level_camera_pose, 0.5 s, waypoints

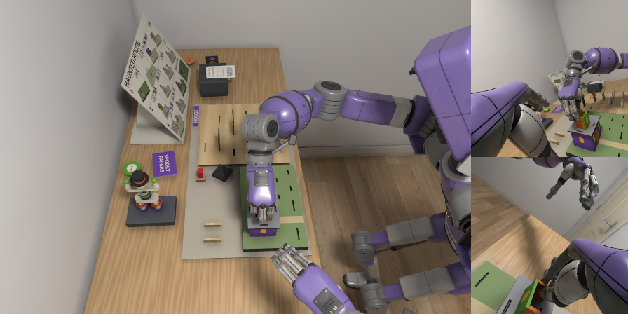R 73 750 416, -1 100 -8, 1 -8 -100, 0, tips 15 39 124, 24 54 125, 7 54 125, -11 43 56. L 141 657 231, -10 82 57, 68 47 -56, 96, tips 15 12 123, 21 -106 124, 4 -106 125, -13 -107 122. Base. Camera 887, 0 78 62, 100 0 0
R518687354499600492501492400000t500500500i500500500m500500500r500500500 L535664308490582557568547444096t500500500i500500500m500500500r500500500 B500500500

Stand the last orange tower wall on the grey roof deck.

R518688354499600492500492400007t500497500i500504500m500504500
